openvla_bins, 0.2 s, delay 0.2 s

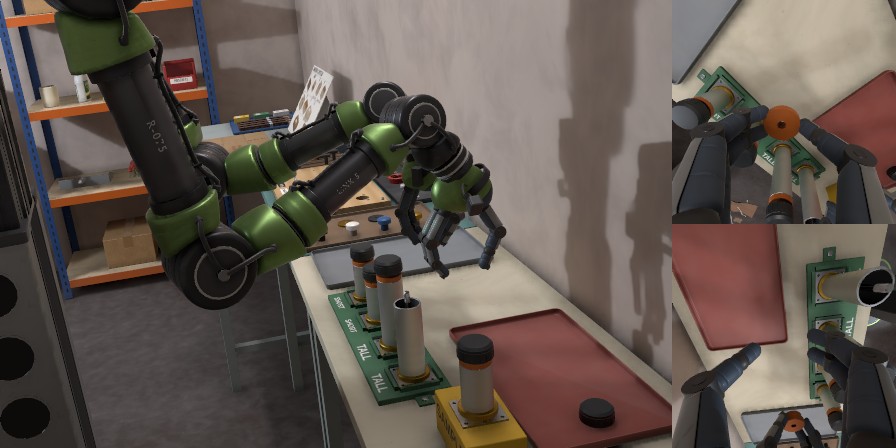R 192 58 1118, 7 94 32, -98 12 -15, 51, tips 0 -34 145, 12 33 146, -12 33 146. L 163 20 1272, 9 93 35, 82 13 -56, 30, tips 0 23 144, 12 -24 146, -12 -23 146. Base. Camera 1439, -10 -94 -33

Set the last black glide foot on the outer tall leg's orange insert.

149 150 104 130 144 134 103 128 128 128 128 128 128 128 128 128 118 128 92 129 136 131 31 128 128 128 128 128 128 128 128 128 128 128 128
